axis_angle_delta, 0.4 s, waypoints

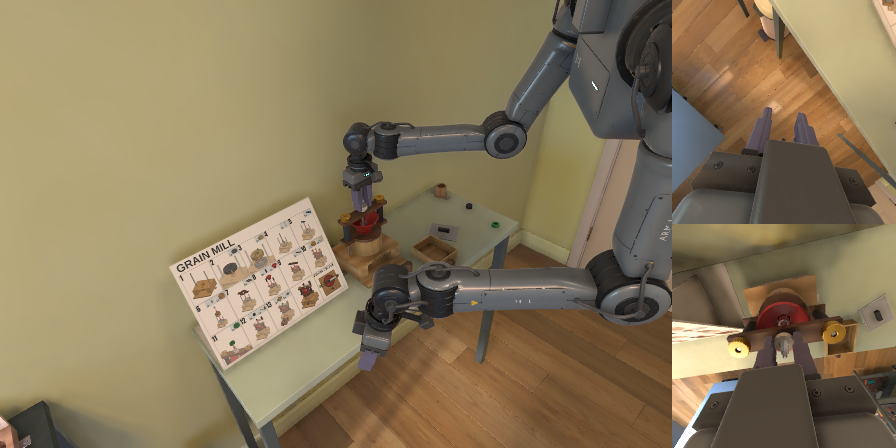R 538 -208 220, 0 0 -100, -59 -81 0, 26. L 435 270 167, 26 2 -97, 6 -100 0, 34. Base. Camera 300 790 908, 25 -77 -59, -96 -25 -9

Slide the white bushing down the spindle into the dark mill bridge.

right position: -0.1 0.0 -0.8; gripper: 1.7
base: 0.0 0.0 0.0
